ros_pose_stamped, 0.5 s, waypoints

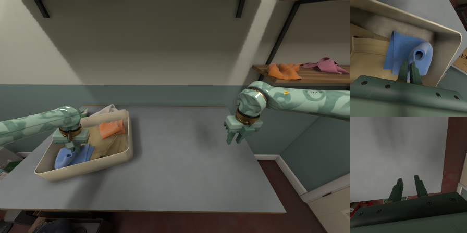R 462 -244 167, 0 0 -100, 8 -100 0, 30. L 478 476 74, -10 32 -94, -28 90 33, 7. Base. Head 0 40. Camera 154 0 557, 77 0 -64, 0 -100 0
right_pose: {position: {x: 0.4619, y: -0.2437, z: 0.1672}, orientation: {x: 0.999, y: 0.038, z: 0.000, w: 0.002}}
right_gripper: {position: 0.0305}
left_pose: {position: {x: 0.4775, y: 0.4762, z: 0.0741}, orientation: {x: 0.150, y: -0.974, z: -0.167, w: 0.025}}
left_gripper: {position: 0.0075}
base: {forward: 0.0000, left: 0.0000, turn_left: 0.000}
head: {pan: 0.001, tilt: 0.698}

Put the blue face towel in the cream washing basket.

right_pose: {position: {x: 0.4617, y: -0.2436, z: 0.1672}, orientation: {x: 0.999, y: 0.038, z: 0.000, w: 0.002}}
left_pose: {position: {x: 0.4790, y: 0.4683, z: 0.0720}, orientation: {x: 0.149, y: -0.974, z: -0.170, w: 0.024}}
left_gripper: {position: 0.0046}
